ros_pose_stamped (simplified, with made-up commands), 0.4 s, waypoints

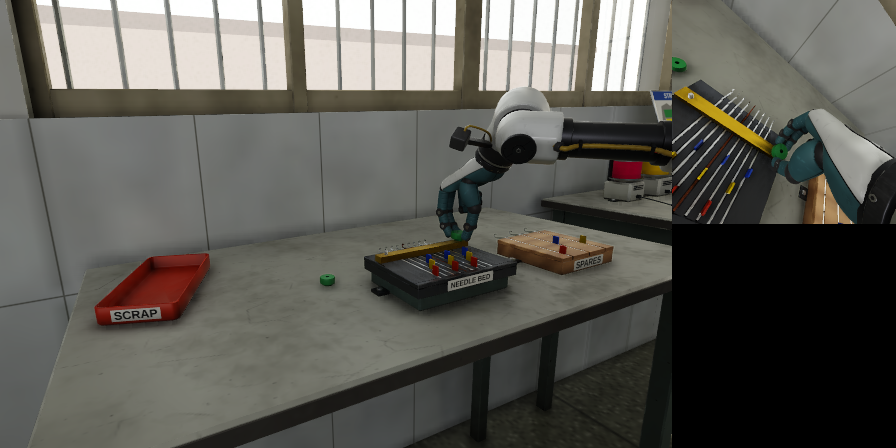R 406 -444 74, -1 -1 -100, 83 -56 0, 18, tips 16 30 124, 24 63 125, 6 61 125, -10 40 60, -21 40 54. Base. Camera 247 289 267, 48 -85 -23, -87 -48 -4
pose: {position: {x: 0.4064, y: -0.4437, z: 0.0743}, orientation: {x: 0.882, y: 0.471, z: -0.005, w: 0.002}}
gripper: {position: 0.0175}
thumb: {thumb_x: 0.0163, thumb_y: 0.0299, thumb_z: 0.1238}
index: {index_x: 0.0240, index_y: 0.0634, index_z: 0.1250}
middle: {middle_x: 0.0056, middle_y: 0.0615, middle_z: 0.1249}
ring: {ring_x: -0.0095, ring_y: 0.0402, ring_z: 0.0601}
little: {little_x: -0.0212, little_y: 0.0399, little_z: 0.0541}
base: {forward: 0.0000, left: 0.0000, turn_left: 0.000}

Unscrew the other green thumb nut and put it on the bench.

pose: {position: {x: 0.4055, y: -0.4440, z: 0.0755}, orientation: {x: 0.648, y: 0.762, z: -0.002, w: -0.001}}
gripper: {position: 0.0025}
thumb: {thumb_x: 0.0155, thumb_y: 0.0504, thumb_z: 0.1168}
index: {index_x: 0.0224, index_y: 0.0526, index_z: 0.1211}
middle: {middle_x: 0.0055, middle_y: 0.0514, middle_z: 0.1200}
ring: {ring_x: -0.0095, ring_y: 0.0412, ring_z: 0.0571}
little: {little_x: -0.0212, little_y: 0.0409, little_z: 0.0521}
base: {forward: 0.0000, left: 0.0001, turn_left: 0.000}
